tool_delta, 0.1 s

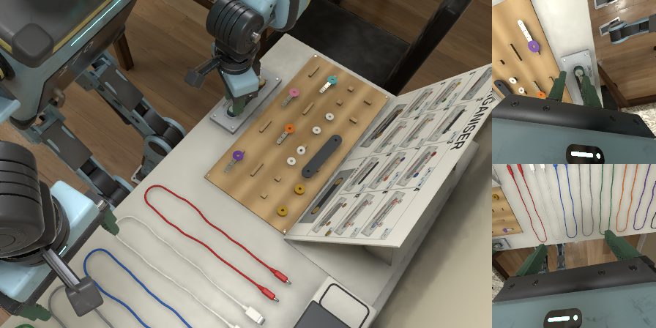R -189 541 142, 1 100 1, -53 1 -85, 110. L -6 749 530, -1 100 0, -40 0 92, 30. Base. Camera 813, 2 89 46, 100 -2 0

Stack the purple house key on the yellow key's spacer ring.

R500500500 L512466499500500476500
